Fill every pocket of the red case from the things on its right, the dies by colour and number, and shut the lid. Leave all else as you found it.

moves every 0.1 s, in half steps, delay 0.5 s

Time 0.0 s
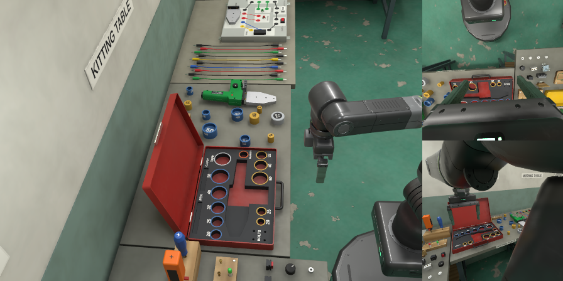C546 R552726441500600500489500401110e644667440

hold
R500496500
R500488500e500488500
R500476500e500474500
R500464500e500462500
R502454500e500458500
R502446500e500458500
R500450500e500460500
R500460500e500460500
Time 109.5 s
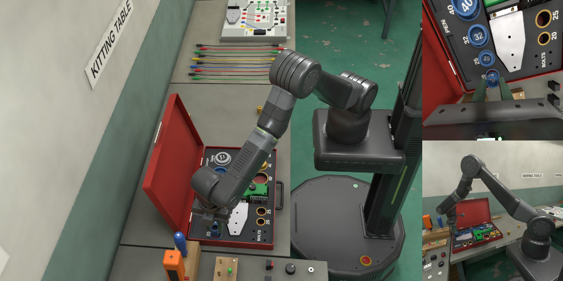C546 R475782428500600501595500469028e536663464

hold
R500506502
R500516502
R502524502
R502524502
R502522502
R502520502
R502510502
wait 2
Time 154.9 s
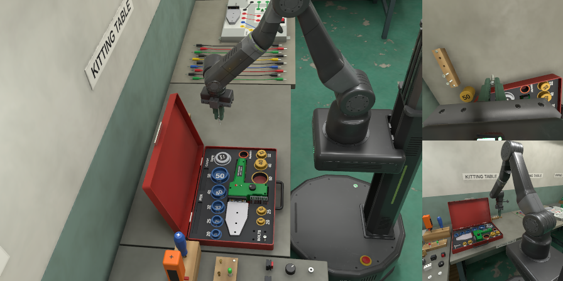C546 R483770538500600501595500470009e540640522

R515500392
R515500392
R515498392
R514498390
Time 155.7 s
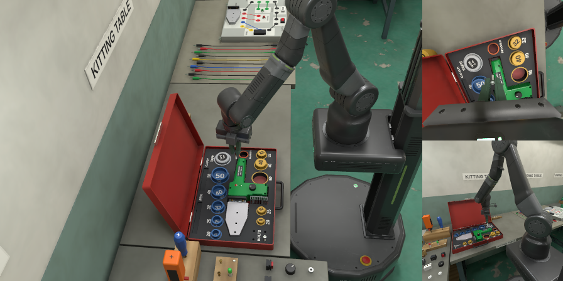C546 R495770493500600501595500470009e550637500

R517500392
R515500392
R515504394
R515510396
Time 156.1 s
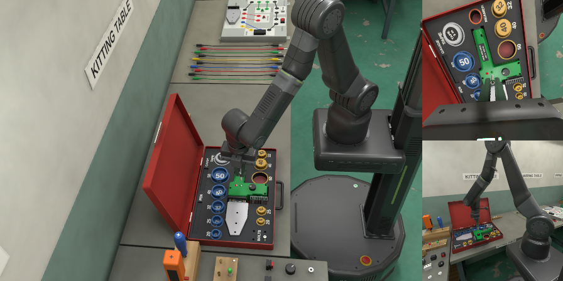C546 R498770469500600501595500470009e553639489

R514520408
R512530426
R507534457
R502532484
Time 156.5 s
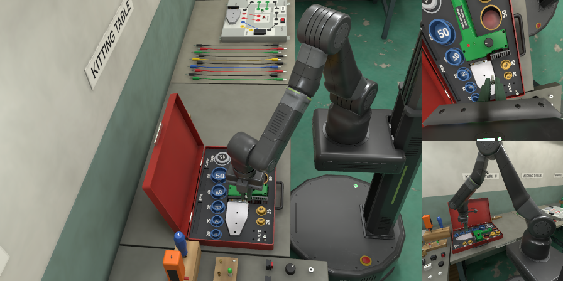C546 R501770444500600501595500470009e555643477

R502518498
hold
hold
hold
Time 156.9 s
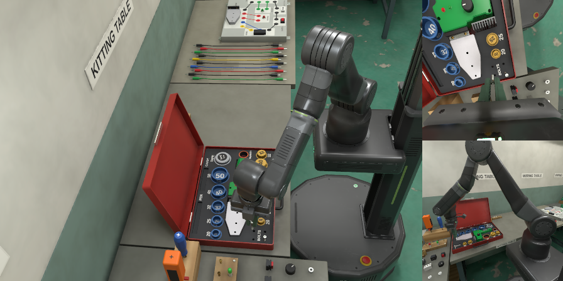C546 R504775424500600501595500470009e555650465

R500500502
hold
R498500504
hold
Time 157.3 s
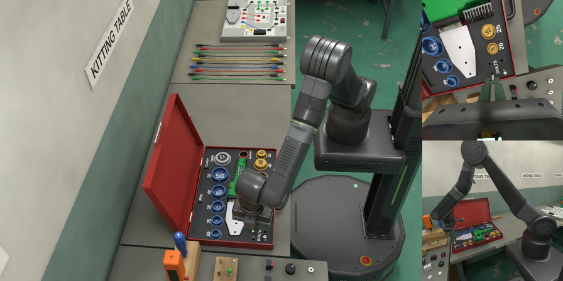C546 R505779422500600501595500470009e554653462

hold
hold
hold
hold
hold
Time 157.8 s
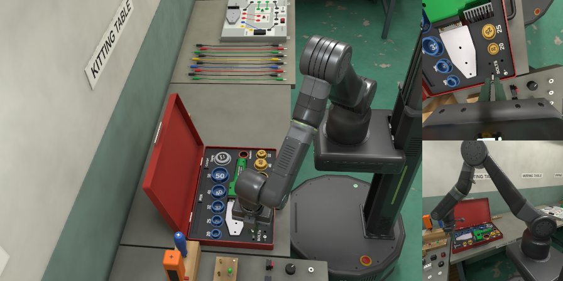C546 R504779422500600501595500470009e553653462

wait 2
R500500502
R502506502
R502510504
R502510504
R500510502498500500500
R500510502
R500510502
R502510502
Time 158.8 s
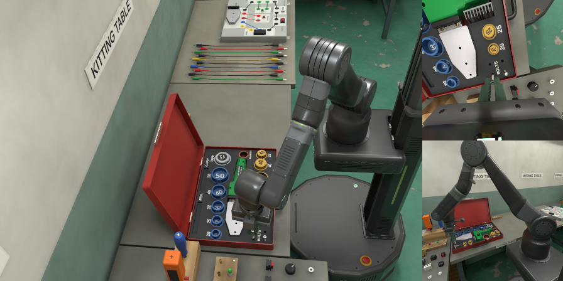C546 R504780422500600501595500470009e553653462

R502510502
R502510502
R500510500
R500510500
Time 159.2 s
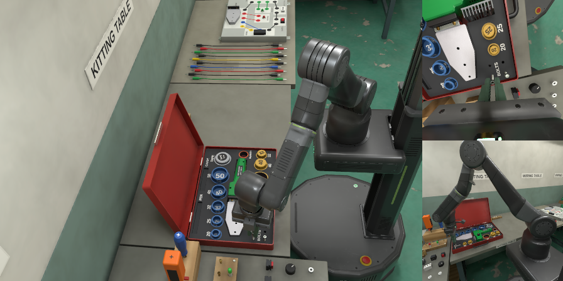C546 R504783422500600500595500470009e552655461

R500508502
R502504502
hold
hold
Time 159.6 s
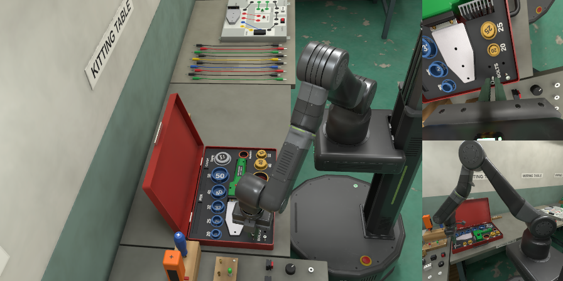C546 R504785422500600500595500470009e551656460

hold
hold
hold
hold
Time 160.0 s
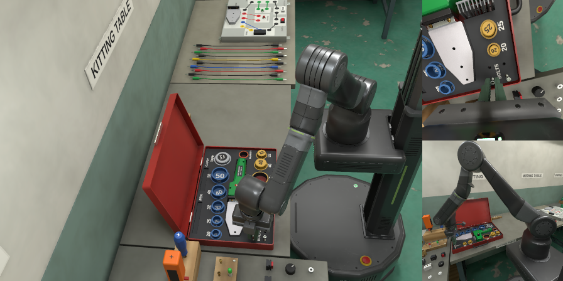C546 R504787422500600500595500470009e551657459

hold
R502498502500500500517
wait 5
R500492502
R500478502
R499466510
R497460526
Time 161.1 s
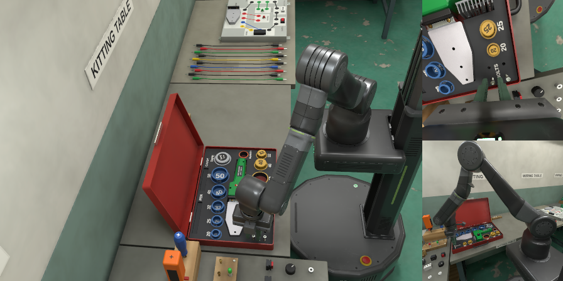C546 R505787422500600500595500470026e551657459

R491462549498500500500
R486472576
R482482594498500502500
R481490601496500502500
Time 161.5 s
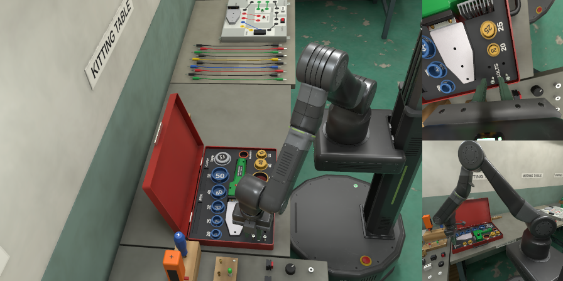C546 R504785422500600500595500470026e551656460

R481496603
R481500605498500500500
R481498605496500502500
R481498605
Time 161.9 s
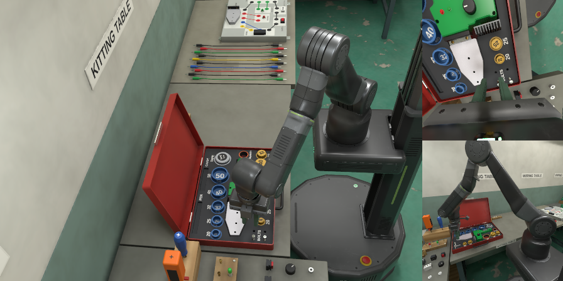C546 R503778432500600499595500470026e552649468

R481498605498500502500
R481500605498500500500
R481498605498500500500
R481498605498500502500
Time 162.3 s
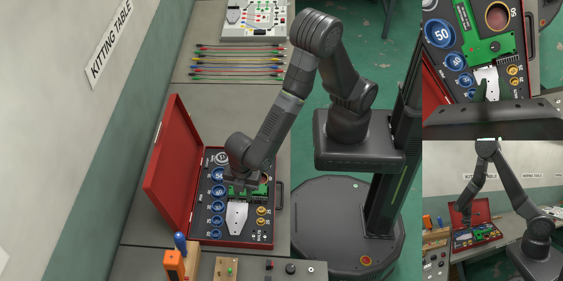C546 R498777454499600497595500470026e549644480

R481500603498500502500
R481500603496500502500
R481498605
R481498605498500500500
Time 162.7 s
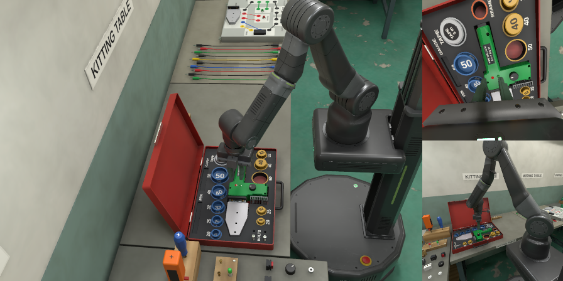C546 R494777477498600494595500470026e546642492

R477500601498500500500
R468500600498500502500
R460498595498500502500
R449498588498500502500
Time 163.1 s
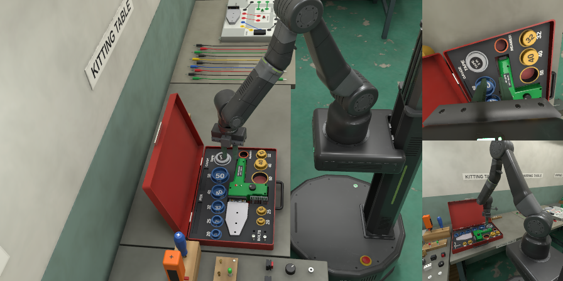C546 R489777499497600491595500470026e542641504

R436500579498500500500
R425498570496500500500
R416498561
R411500552498502502500
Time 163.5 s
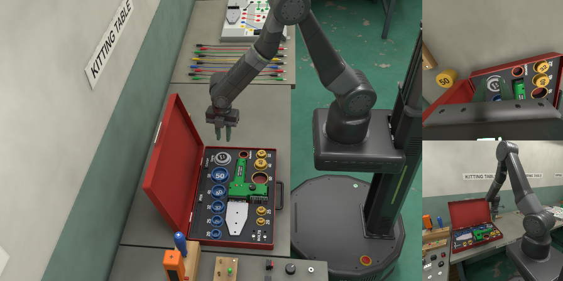C546 R483777522497599489595500470026e537642517

R412502542498502502500
R419502537496500502500
R435504529
R458508521
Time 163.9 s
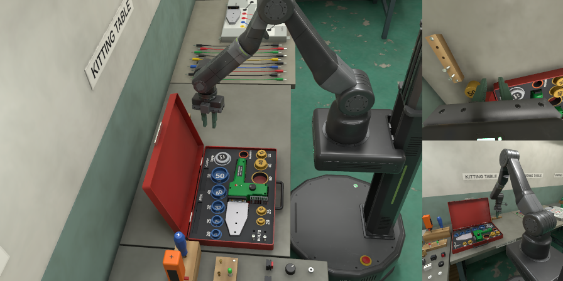C546 R469777540496599486595499470026e529648527

R477508511
R490504503
R498500500
hold
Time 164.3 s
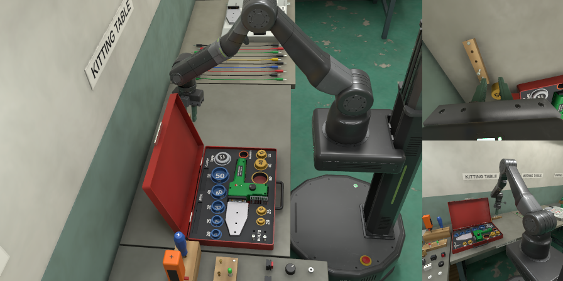C546 R450777549496599484595499470026e518658533

hold
hold
hold
hold
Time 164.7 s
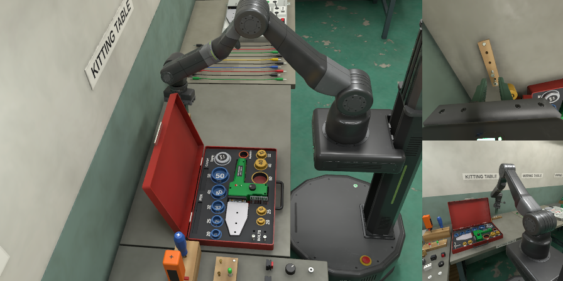C546 R444779553495599483595500470026e514663535

R502498498
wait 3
R502508500
R504516498
R504524498
R502528498
R500526498
R502518500
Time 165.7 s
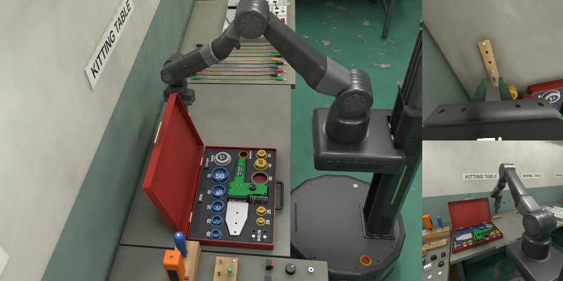C546 R444779552495599484595500470026e514663535

R502510500
R502502500
hold
hold
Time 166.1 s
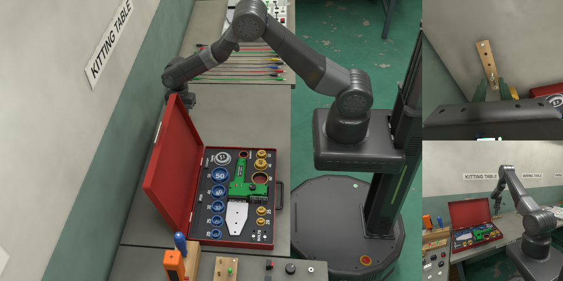C546 R444784552495599484595500470026e512665535

R502498500500500502474
hold
hold
hold
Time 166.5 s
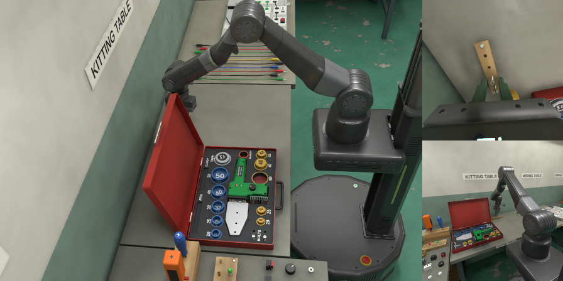C546 R444787552495599484595500470026e511667535

hold
hold
R502496500
R502484500
